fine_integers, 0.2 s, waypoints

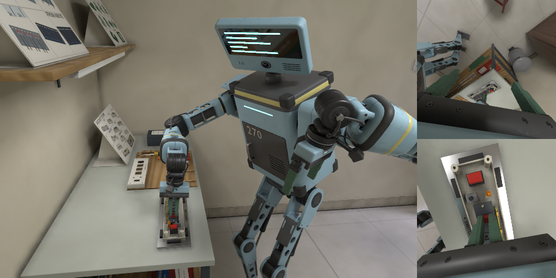R 500 -45 53, 11 7 -99, 91 -42 7, 11. L 341 401 363, 5 -25 -97, 98 18 0, 110. Base. Camera 881 819 715, -49 -79 -35, -85 52 2
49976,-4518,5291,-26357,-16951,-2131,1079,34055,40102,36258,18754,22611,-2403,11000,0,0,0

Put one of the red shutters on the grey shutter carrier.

49633,-4598,5110,-26346,-16946,-2065,13,34077,40108,36257,18754,22611,-2404,11000,5,8,1
